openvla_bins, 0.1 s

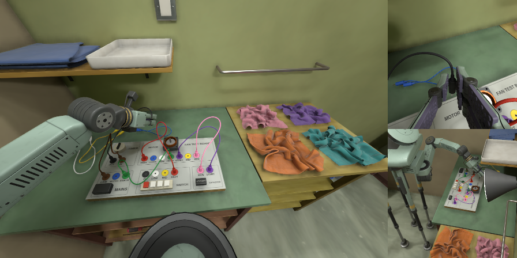R -184 -42 546, 22 -4 97, 96 20 -21, 13. Base. Camera 513, 0 -73 -69

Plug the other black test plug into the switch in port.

128 128 128 128 128 128 24 119 115 135
